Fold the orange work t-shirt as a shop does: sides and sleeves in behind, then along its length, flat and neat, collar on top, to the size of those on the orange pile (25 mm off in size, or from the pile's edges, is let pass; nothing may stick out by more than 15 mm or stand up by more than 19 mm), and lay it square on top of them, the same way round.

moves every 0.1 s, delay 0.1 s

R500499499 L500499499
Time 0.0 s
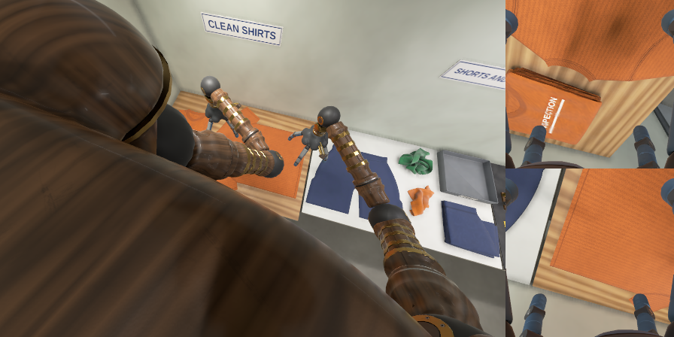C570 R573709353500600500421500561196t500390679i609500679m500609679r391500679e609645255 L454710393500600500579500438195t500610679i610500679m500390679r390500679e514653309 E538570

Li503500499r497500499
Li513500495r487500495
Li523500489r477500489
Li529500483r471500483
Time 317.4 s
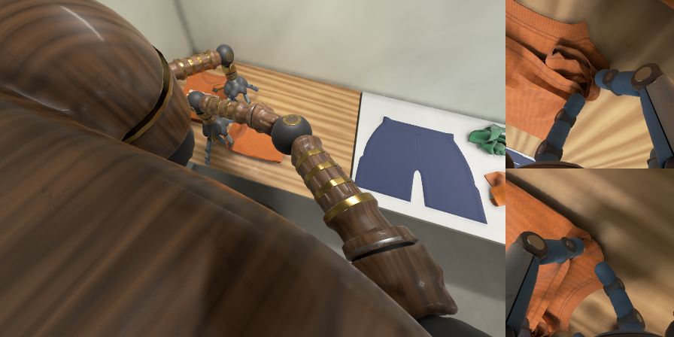C571 R463701359526596488423528557027t500477679i646500657m500523679r354500657e526600309 L484702417523595478424531557026t500522679i645500658m500477679r354500658e396610361 E538570

R499485499502500503500 L499485498502500502500
R499484499502500503500e510491506 L499483498502500503500e497488505
R501483499502500503500 L500481498502500503500e497486506
R502482498503499503500 L501481497502500503500
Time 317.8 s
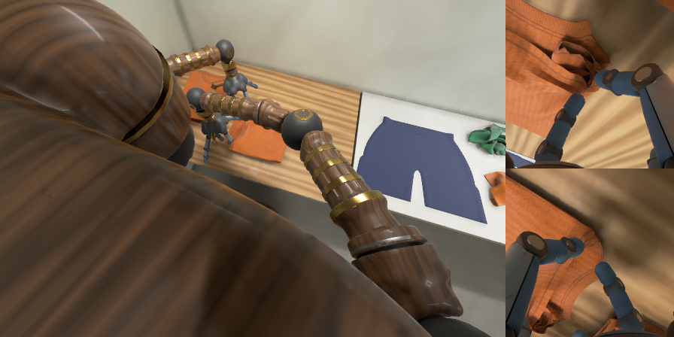C570 R463695359522597492422523558027t500477679i646500657m500523679r354500657e533597312 L483696417519596482423526558026t500522679i645500658m500477679r354500658e394606361 E538570

R505482497503499503500 L503481496503500504500
R507482496502500503500 L505481495503500504500
R508482496502500504500 L507481494503499503500
R509483496502500504500 L508482494503499503500
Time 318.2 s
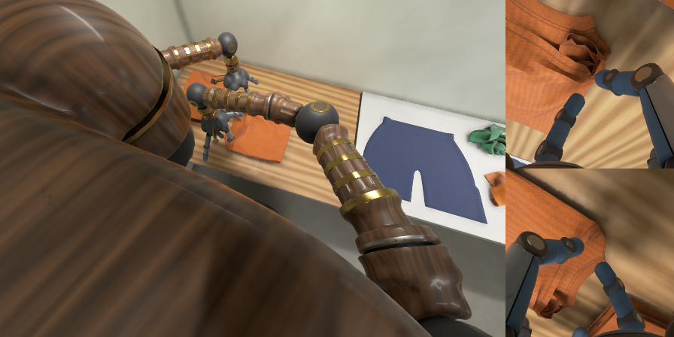C571 R464688359518598496421517558027t500477679i646500657m500523679r354500657e542594314 L484688416514598486421520558026t500522679i645500658m500477679r354500658e393600363 E538570

R510484496502500503500 L508484493502500503500
R509485496502500502500 L509485493502500503500
R509487497502500502500e516493502 L508487494502500502500
R508489497502500502500 L507488495502500502500
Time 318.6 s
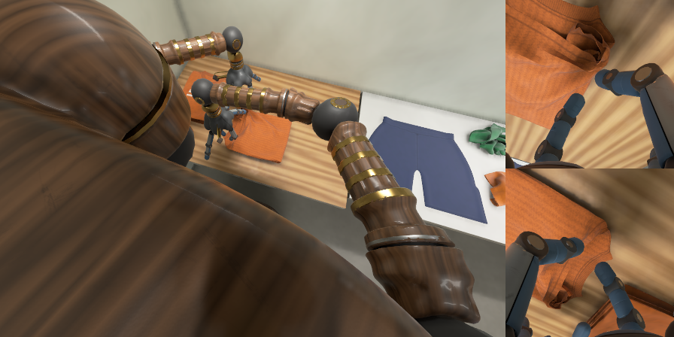C570 R468681358513599500420510559027t500477679i646500657m500523679r354500657e553593316 L487681414510599490420514558026t500522679i645500658m500477679r354500658e393597366 E538570

R507491497501500502500 L506490495501500502500
R506493497 L505492496501500501500
hold
R501498498501500500500 L500498498
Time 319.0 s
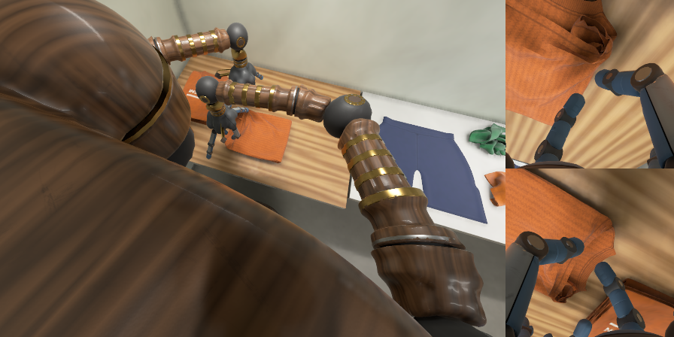C570 R471677357510599502419507559027t500477679i646500657m500523679r354500657e559591316 L490677413507599492420510559026t500522679i645500658m500477679r354500658e394594368 E538570

hold
hold
R504498497500500501500t500497500m500503500 L505498497500500501500t500503500m500497500e505497505
R509497496t500494500m500506500 L509497496501500502500t500506500m500494500e508496508
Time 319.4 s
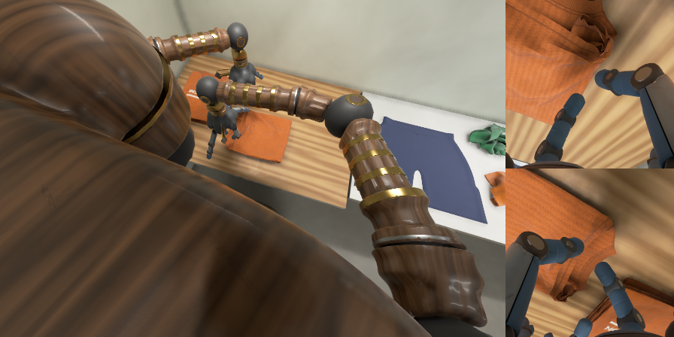C570 R471677357510599503419506559027t500477679i646500657m500523679r354500657e560590316 L490677412507599493420510559026t500522679i645500658m500477679r354500658e394594367 E538570

R512497495501499502500t500495500 L512496495e510498508
R514496494501499502500 L514496493501499502500
R516496494501499502500 L515495493501499502500
R517496493501499502500 L517495492502500502500
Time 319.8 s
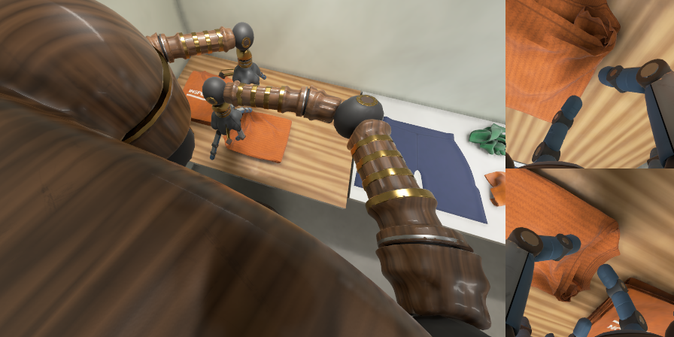C571 R475675355507600504419504558038t500471679i646500657m500528679r354500657e567591315 L494675411505600494419507558037t500528679i645500658m500472679r354500658e398593371 E538570

R518496492501500502500 L519495492502500502500
R520496491501500503500e526500495 L520495491502499503500
R523496491501499503500 L521495491502499503500
R524495491501499503500 L524495490502500503500
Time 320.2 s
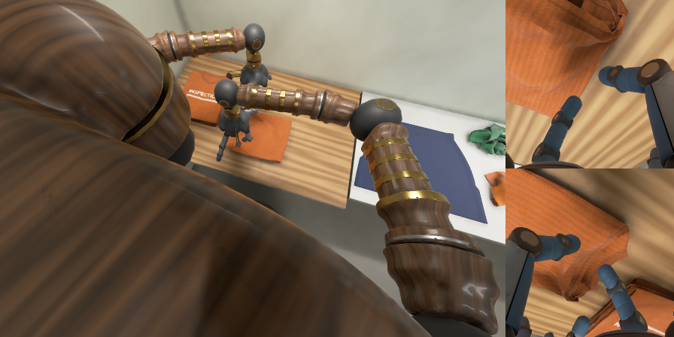C570 R483674353504600506418499558038t500471679i646500657m500529679r354500657e578591313 L502674408501600496418503557037t500528679i645500658m500471679r354500658e404592375 E538570

R525495491501499503500 L525495490502500503500e525496514
R526496491501499503500 L525496489502499504500
R526498490502499504500 L526497489503499504500
R527499490502499504500e534503484 L527498489503499503500
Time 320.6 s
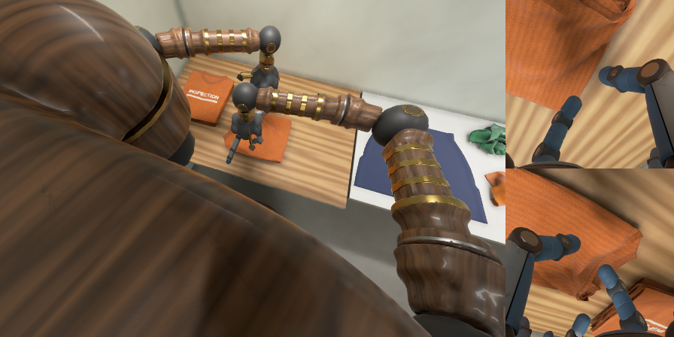C570 R494672349499600508417494556038t500471679i646500657m500529679r354500657e593592308 L512672404496600499418497557037t500528679i645500658m500471679r354500658e415591381 E538570

R528500490501499504500e534501483 L526499489502499503500
R528501490501499504500 L526500490502499504500
R528502490502499503500 L527502490503499504500
R526503491502499503500 L526503490503500503500
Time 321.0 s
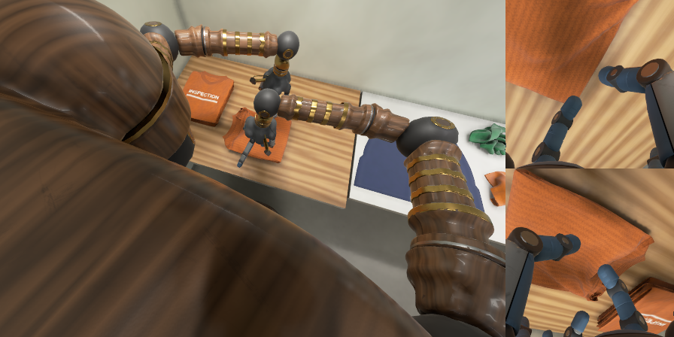C570 R506673345492599511417487554038t500471679i646500657m500529679r354500657e608594300 L524672400490599503417490555037t500528679i645500658m500471679r354500658e428591386 E538570

R515502494 L515502493502500502500
R504500497 L504500497
hold
R499500500500500500500
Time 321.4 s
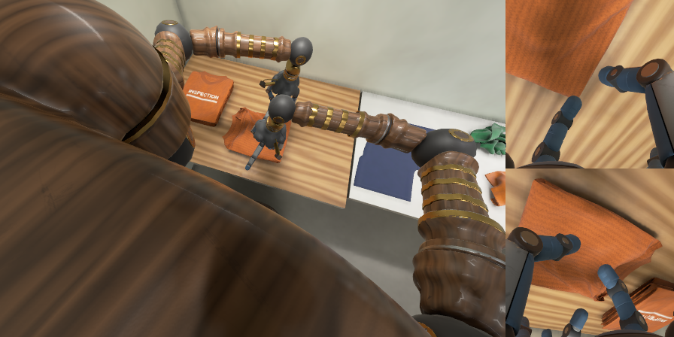C570 R512674343489599513417484553038t500471679i646500657m500529679r354500657e615595294 L530673398486599506417485554037t500528679i645500658m500471679r354500658e436592388 E538570

hold
R501499498
hold
L501499498
